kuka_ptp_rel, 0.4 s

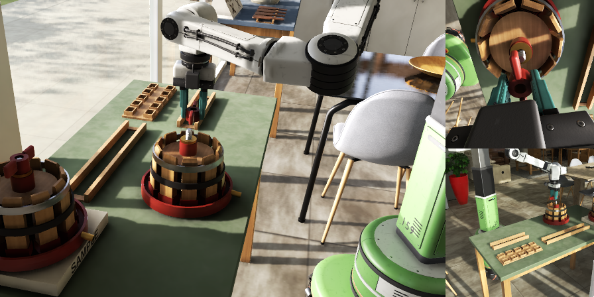R joints -64 65 92 108 -66 -96 -118, 730 39 221, 0 -1 -100, 97 -26 0, 34. Torso joints 581. Base. Camera 896 1100 692, -20 -86 -47, -98 19 7

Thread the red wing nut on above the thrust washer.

PTP_REL {A1 -0.99, A2 0.10, A3 -0.08, A4 -2.11, A5 0.15, A6 0.94, A7 0.76}
GRIP(0.0)
SET_torso({t1 -1.1})
